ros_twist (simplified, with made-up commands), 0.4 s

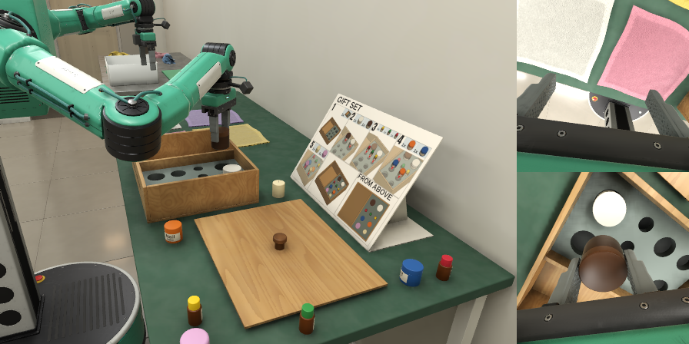R 557 -280 182, 0 0 -100, -71 -70 0, 51. L 449 330 280, 0 0 -100, 17 -99 0, 110. Base. Camera 273 -1268 544, 34 84 -42, 93 -37 1

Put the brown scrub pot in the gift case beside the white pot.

right_twist: {linear: {x: 0.037, y: 0.084, z: -0.108}, angular: {x: 0.00, y: 0.00, z: 0.00}}
right_gripper: {position: 0.041}
left_twist: {linear: {x: 0.000, y: 0.002, z: -0.001}, angular: {x: 0.00, y: 0.00, z: 0.00}}
left_gripper: {position: 0.110}
cmd_vel: {linear: {x: 0.000, y: 0.000}, angular: {z: 0.000}}
